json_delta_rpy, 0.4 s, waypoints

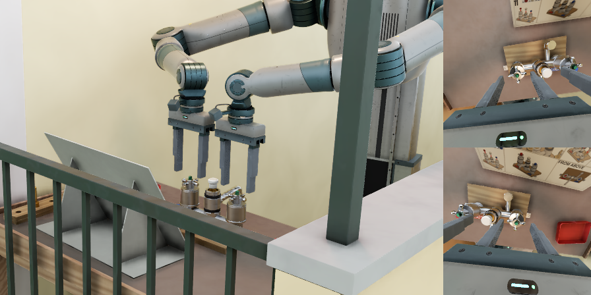R 547 -346 155, 0 0 -100, -17 -99 0, 74. L 578 -181 156, -1 1 -100, -20 -98 0, 74. Base. Camera 2035 573 701, -84 -47 -26, -49 87 4

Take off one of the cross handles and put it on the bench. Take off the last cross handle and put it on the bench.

{"right": {"position": {"x": -0.2, "y": 2.0, "z": -34.0}, "rotation": {"roll": 0.0, "pitch": -0.3, "yaw": 0.0}}, "left": {"position": {"x": -0.3, "y": -0.6, "z": -35.1}, "rotation": {"roll": -0.2, "pitch": -0.5, "yaw": 0.0}}, "base": {"forward": 0.0, "left": -0.1, "turn_left": 0.0}}
